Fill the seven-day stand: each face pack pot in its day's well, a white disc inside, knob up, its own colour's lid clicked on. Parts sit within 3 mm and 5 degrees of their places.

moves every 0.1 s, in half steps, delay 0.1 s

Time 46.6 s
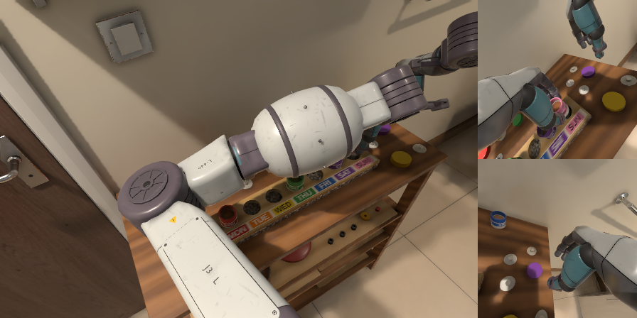C546 R602627413501600500497500600056t521519654i530596655m506596655e714570354 L563633383500600501510501401033t521469653i530415655m505416654e457596317

hold
hold
L500502498
L501502496503500497500
L501504496
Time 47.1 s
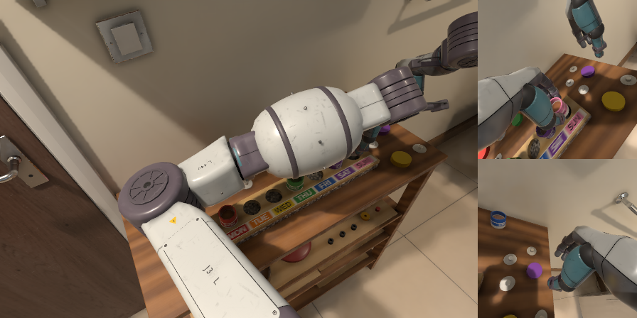C546 R602627413501600500497500600056t521519654i530596655m506596655e714570354 L563633382501600501510501401033t521469653i530415655m505416654e457597317

L500508498
L500510500
L500512502
L500510500
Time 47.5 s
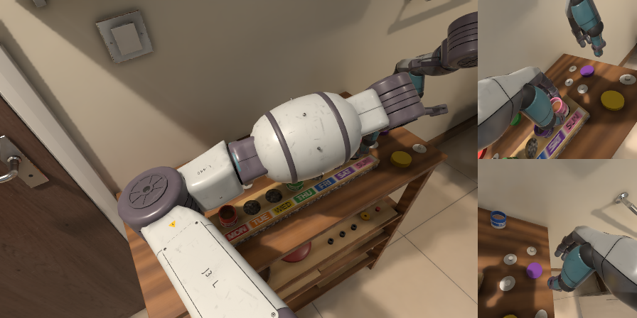C546 R602627413501600500497500600056t521519654i530596655m506596655e714570354 L563635382502600502510502401033t521469653i530415655m505416654e456599316

L500512500
L500512500
L500512500
L500510500
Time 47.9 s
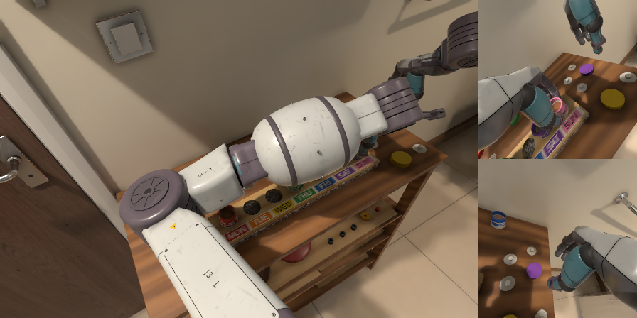C546 R602627413501600500497500600056t521519654i530596655m506596655e714570354 L563637382501600502510502401033t521469653i530415655m505416654e456600316

L500510500
L500508500t501487497i500510498m500504499
Lt501500500i500501500m500501500
Lt500501500i500499500m500499500
hold
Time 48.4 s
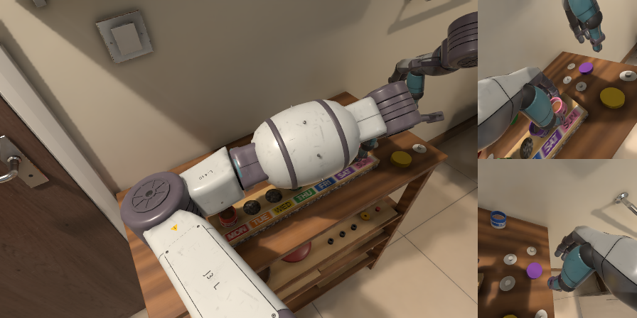C546 R602627413501600500497500600056t521519654i530596655m506596655e714570354 L563639382502600502510502401036t521471653i531413655m505415654e456601315

Lt500500499i500499500m500499500
Lt500501500m500499500
Lt500505500i500495500m500495500
Li499495499m500494500
Lt500503500i499497499m501496500
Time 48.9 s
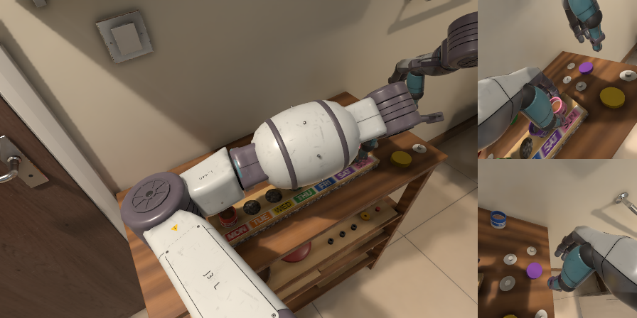C546 R602627413501600500497500600056t521519654i530596655m506596655e714570354 L563639382502600502510502401043t521474653i531410655m505412654e456601315

Li499500500
Lt501500500i500501500
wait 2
L500498500t500503500i500496500m500496500
L500494500t500505500i500495500m500495500e498490500
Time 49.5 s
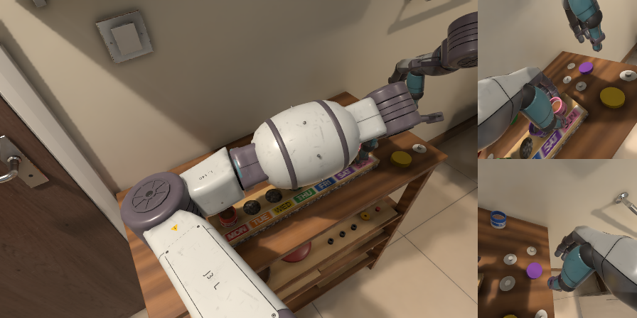C546 R602627413501600500497500600056t521519654i530596655m506596655e714570354 L563639382502600502510502401048t521476653i530408654m506408654e456601315

L500488500e499486502
L498480500
L493466506
L483452514
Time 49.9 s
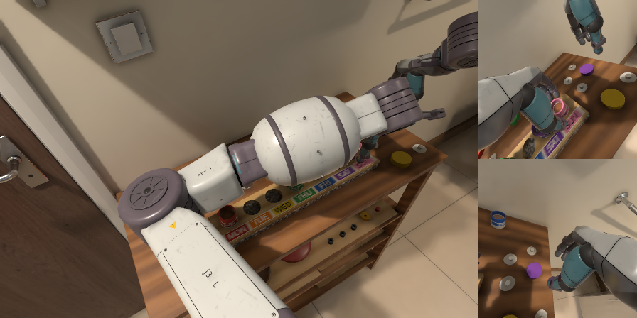C546 R602627413501600500497500600056t521519654i530596655m506596655e714570354 L562635382502600502510502401056t521480653i530404654m506404654e456598316

L460454530
L440466548e470472478
L425484557498500500500
L423498562499500502500
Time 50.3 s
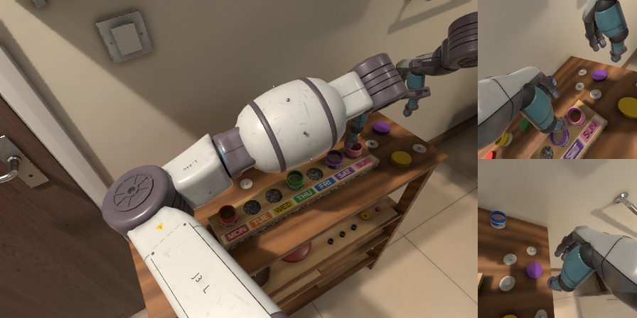C546 R602627413501600500497500600056t521519654i530596655m506596655e714570354 L551627391501600502510501401056t521480653i530404654m506404654e451593312

L423508562499500502500
L424510560e476500477
L434514551e481500480
L448516539
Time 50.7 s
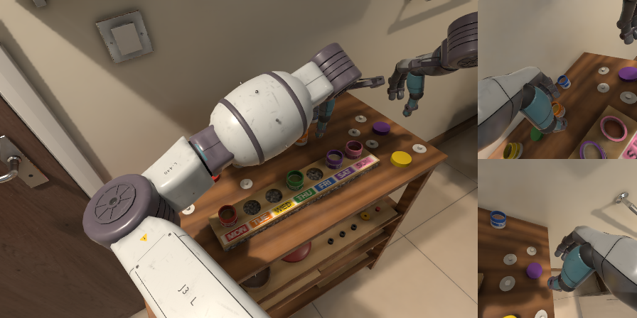C546 R602627413501600500497500600056t521519654i530596655m506596655e714570354 L536629403500600500510500400056t521480653i530404654m506404654e446593308

L469518526
L484518512
L495516505
L498510500
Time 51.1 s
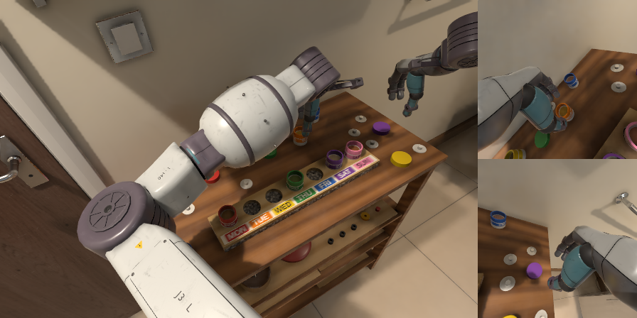C546 R602627413501600500497500600056t521519654i530596655m506596655e714569354 L531633406500600501510501400056t521480653i530404654m506404654e445596306

hold
hold
hold
L500512500498500500500
L500522502
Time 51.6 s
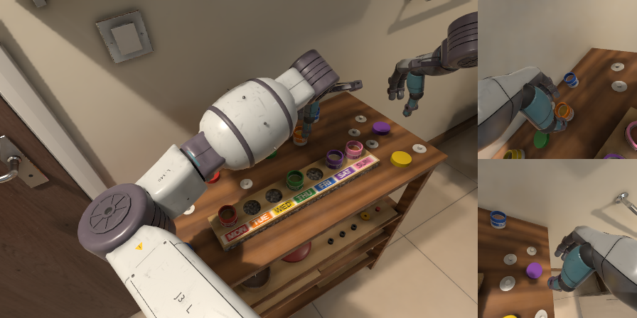C546 R602627413501600500497500600056t521519654i530596655m506596655e714569354 L531633406500600501510501401056t521480653i530404654m506404654e445596306

L500534502
L500536500
L500534500e499512496
L500524500t500497500i500502500m500502500
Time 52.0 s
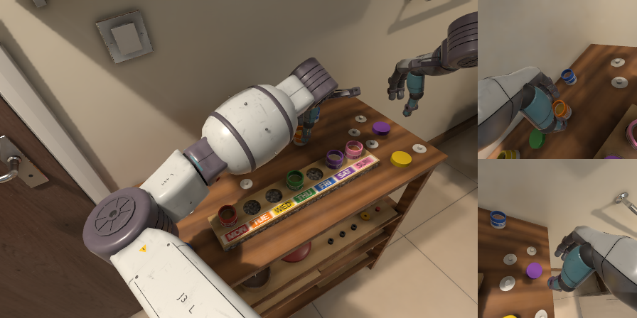C546 R602627413501600500497500600056t521519654i530596655m506596655e714569354 L531640406500600500510500400056t521480653i530404654m506404654e446600306

L500512500t500493500i500505500m500505500
L500508500t500490500i500508500m500508500
Lt500489500i500510500m500510500
Lt500491500i500510500m500510500
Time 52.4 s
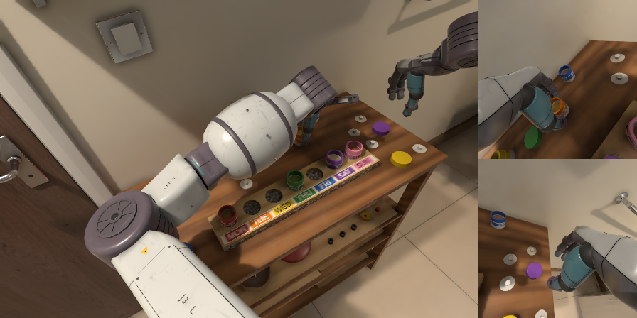C546 R602627413501600500497500600056t521519654i530596655m506596655e714569354 L531643406500600500510500400041t521472653i530411655m506411654e446600305

Lt500496499i500503499m500501499
Lt501486496i500508497m500501498
Lt502477493i500513496m500504497
L500498498i500515496m500506498
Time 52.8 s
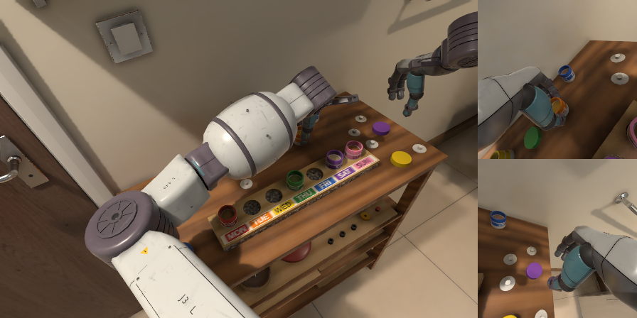C546 R602627413501600500497500600056t521519654i530596655m506596655e714569354 L531643406500600500510500400034t521468653i530413654m506414654e446600305

L497490495t503478494i499518496m500508498
L493482489
L484478475
L471476456
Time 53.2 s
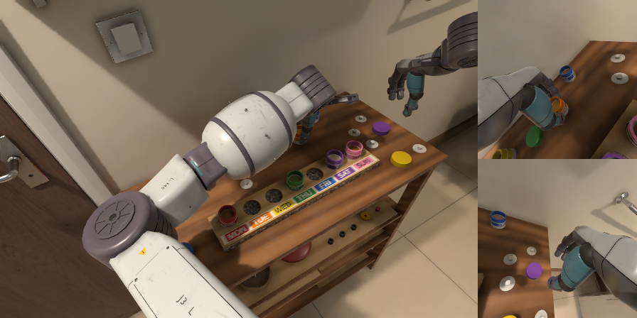C546 R602627413501600500497500600056t521519654i530596655m506596655e714569353 L530641405500600500510500401033t521468652i530413654m506415653e444599303

L455478433500502500500e446488441
L444482415500504500500e436486423
L438484406e436488413
L438486406498504500500e438490406
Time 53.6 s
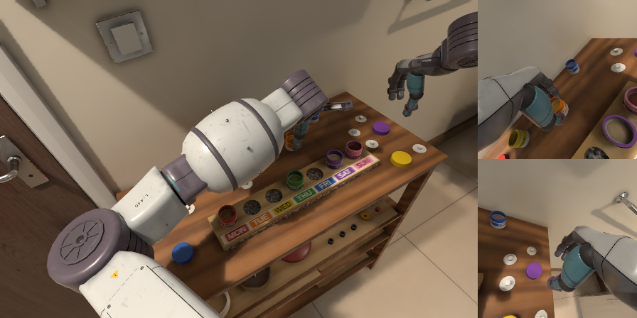C546 R602627413500600500497500600056t521519654i530596655m506596655e714570353 L521636390500600501508501400033t521468652i530413654m506415653e432597289

L438486406498504500500e441490401
L438486406498506499500e446488396
L438486406e448484389
L438486406498504500500
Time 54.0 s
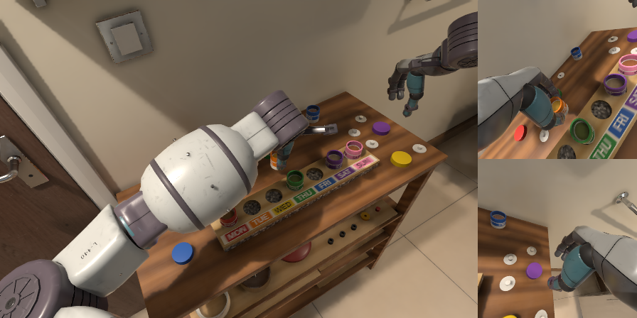C546 R602627413500600500497500600056t521519654i530596655m506596655e714570353 L509633371500600501505501400033t521468652i530413654m506415653e420595267

L438486406498504500500
L440486407498504500500
L450492422498504499500
L461498440
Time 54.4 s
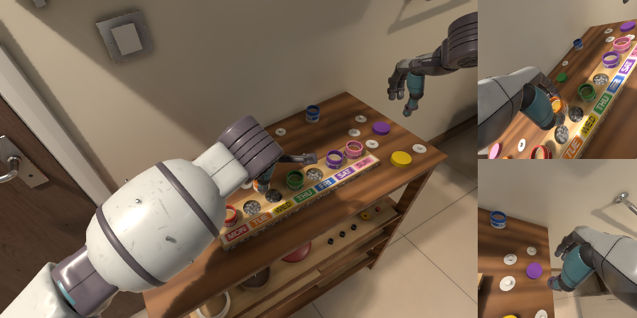C546 R602627413500600500497500600056t521519654i530596655m506596655e714570353 L497630352499600502503502400033t521468652i530413654m506415653e414592242

L476508463e494490448
L487514482
L497514495498500500500
L498510499
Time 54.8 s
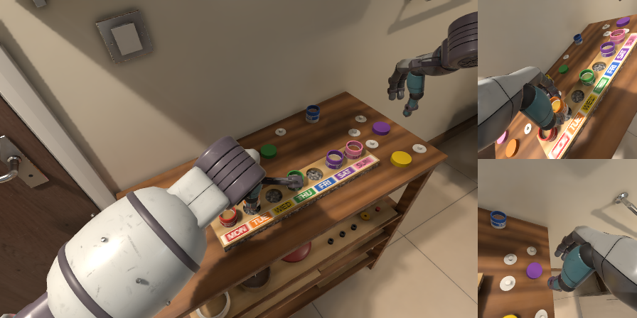C546 R602627413501600500497500600056t521519654i530596655m506596655e714570353 L492632345500600501502501400033t521468652i530413654m506415653e413592234

L500504500
hold
L500500500
hold
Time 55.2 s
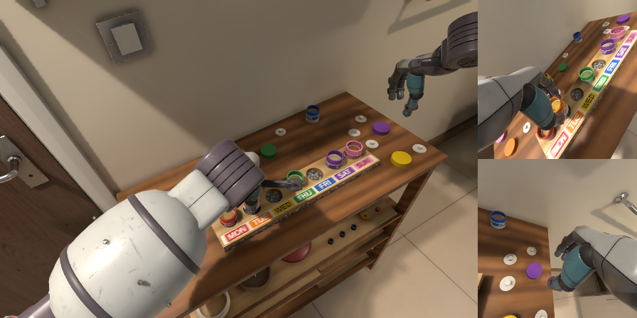C546 R602627413501600500497500600056t521519654i530596655m506596655e714570354 L492633345500600500502500400033t521468652i530413654m506415653e413592235

hold
L500500498
L499502496503500495500
L499504496
L500508498
L500512500
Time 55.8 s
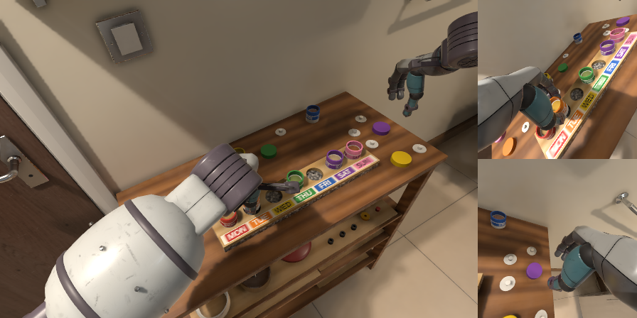C546 R602627413501600500497500600056t521519654i530596655m506596655e714570354 L492634344502600502502502400033t521468652i530413654m506415653e413592232

L500514500
L500512500
L500510500
L500510500t502478494m501506499
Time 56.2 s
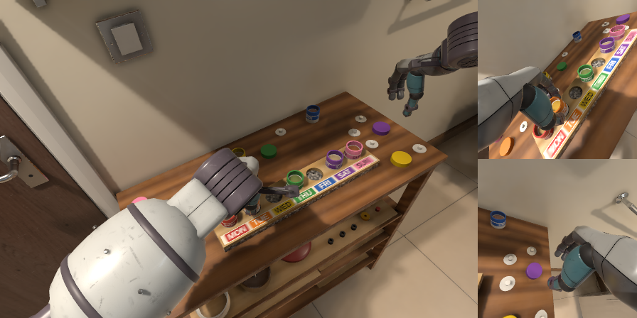C546 R602627413501600500497500600056t521519654i530596655m506596655e714570354 L492637344502600502502502400033t521468652i530413654m506415653e413594232

L500510500
L500510500
L500512500t502480495i499516496m500505498
Lt501490498i500508498m500503499
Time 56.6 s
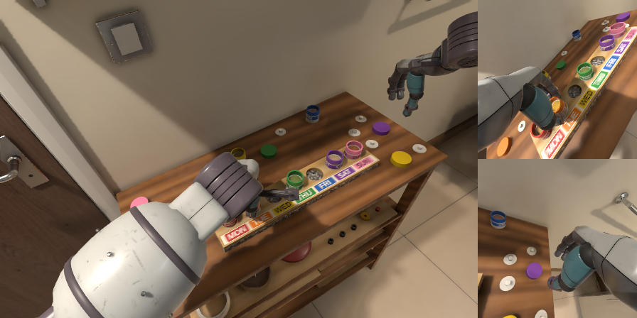C546 R602627413501600500497500600056t521519654i530596655m506596655e714570354 L492639344502600502502502400033t521468653i530413654m506415654e413595232

Lt500499500i500501500m500501500
Lt500501500i500499500m500499500
hold
Li500499500m500499500
Lt500501500i500499500m500498500
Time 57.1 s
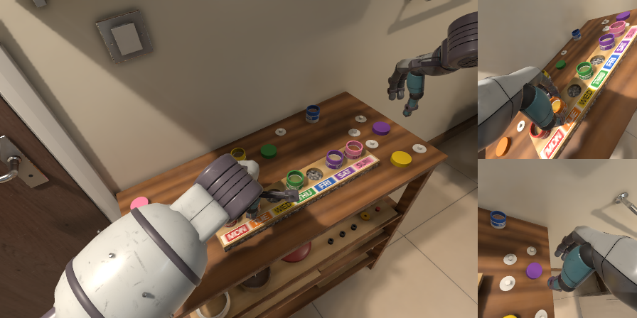C546 R602627413501600500497500600056t521519654i530596655m506596655e714570354 L492639344502600502502502400038t521470653i530411655m506413654e413595232

Lt500503500i500497500m500496500
Li500497500
Lt500503500
Li500501500
Lt500502500i500501500
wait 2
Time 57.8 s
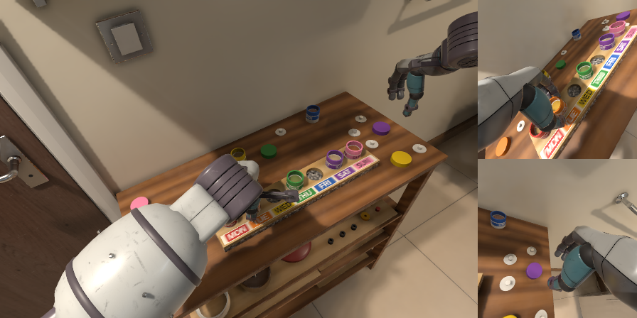C546 R602627413501600500497500600056t521519654i530596655m506596655e714570354 L492639344502600502502502400045t521474653i530409655m506410654e413595232

Lt500504500i500497500m500496500
L500496500t500506500i500495500m500494500
L500490500i500495500
L500480500
L499464506
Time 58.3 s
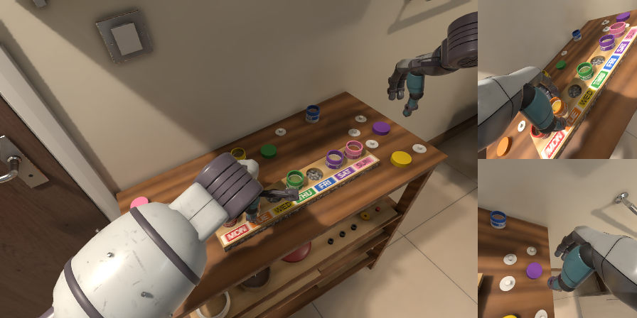C546 R602627413501600500497500600056t521519654i530596655m506596655e714570354 L492637344502600502502502400055t521480653i530404655m506404654e413594232

L497448515e497476515
L495444538e501474537
L490450562e505482556
L487472581e508494566
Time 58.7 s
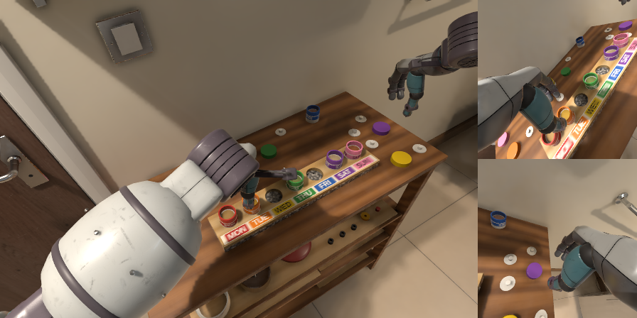C546 R602627413501600500497500600056t521519654i530596655m506596655e714569354 L491627351502600502502502400056t521480653i530404655m506404654e413590239

L485490590e513500571
L483506593499500502500
L483510593
L485516592
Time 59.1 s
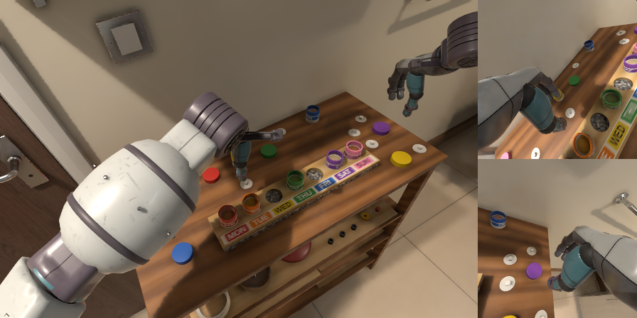C546 R602627413501600500497500600056t521519654i530596655m506596655e714569354 L487626370501600500502500400056t521480653i530404655m506404654e416591254

L487518590500500502500e520508563
L488520577e520504557
L488520563
L491520539503500503500
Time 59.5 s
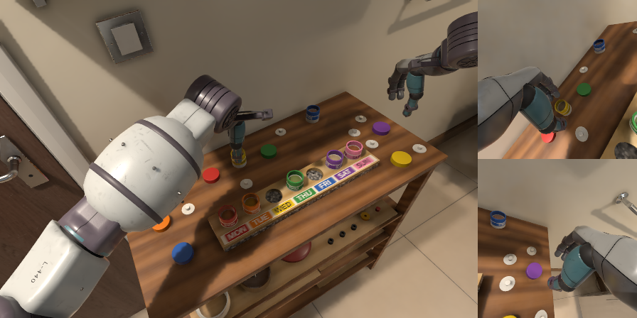C546 R602627413501600500497500600056t521519654i530596655m506596655e714570354 L485630386501600499502499400056t521480653i530404655m506404654e420592266

L495520520
L499516506
L500512500
hold
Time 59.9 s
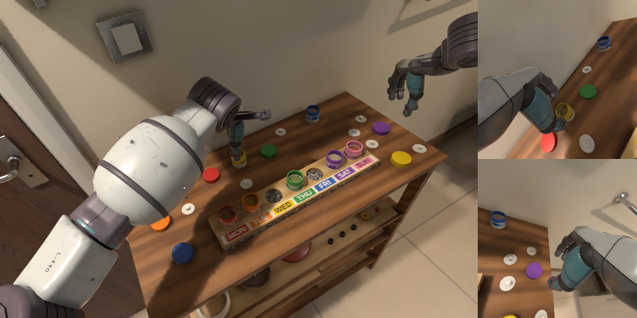C546 R602627413501600500497500600056t521519654i530596655m506596655e714570354 L484633389499600500502500400056t521480653i530404655m506404654e421594267

hold
hold
R487500505500502500500 L500512500
R469502510500506500500 L500522502
R448504517500512500500 L500534502
